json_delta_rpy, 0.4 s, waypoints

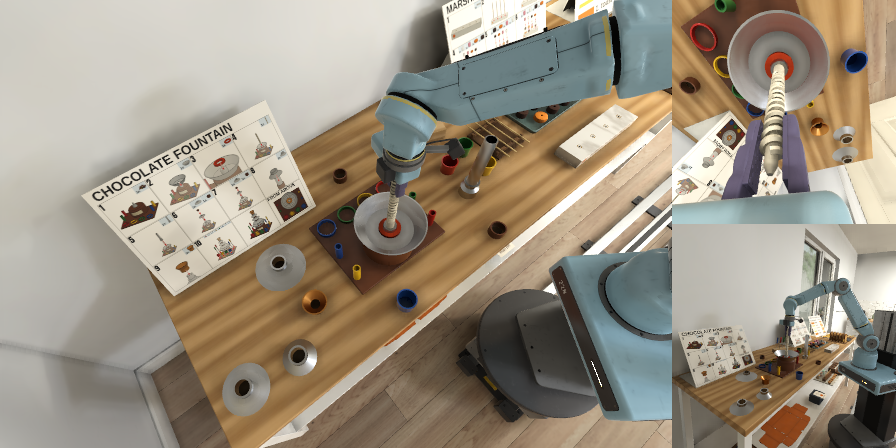R 560 -183 1026, 0 0 -100, -38 92 0, 18. Camera 659 190 1555, 4 -50 -87, -100 4 -7

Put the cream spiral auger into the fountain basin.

{"arm": {"position": {"x": -0.1, "y": 0.1, "z": -1.1}, "rotation": {"roll": 0.0, "pitch": 0.0, "yaw": 0.3}, "grip": 0.43}}
